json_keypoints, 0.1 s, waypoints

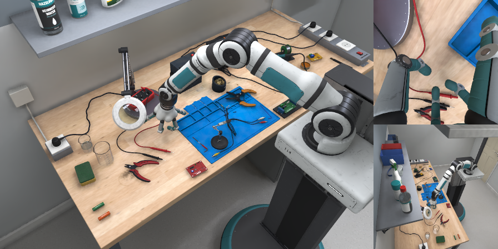R 298 -611 957, 6 -17 -98, 30 94 -14, 39, tips 0 -28 132, 113 -36 129, 16 23 132, -16 22 132, -104 -36 137. Camera 811 259 2098, -40 -53 -75, -80 60 -1
{"arm": {"points": [290.4, -591.3, 1074.8, 288.9, -639.3, 960.9, 306.9, -583.4, 952.6], "thumb": [0.0, -27.6, 132.3], "index": [112.5, -36.4, 129.2], "middle": [16.4, 22.6, 132.2], "ring": [-16.3, 22.3, 132.5], "little": [-103.6, -35.8, 136.7]}}

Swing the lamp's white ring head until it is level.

{"arm": {"points": [308.7, -555.4, 1091.5, 310.7, -611.3, 981.3, 328.7, -556.0, 969.5], "thumb": [0.0, -27.6, 132.1], "index": [112.9, -36.4, 129.3], "middle": [16.2, 22.2, 132.0], "ring": [-16.7, 22.0, 132.7], "little": [-112.0, -35.8, 129.7]}}
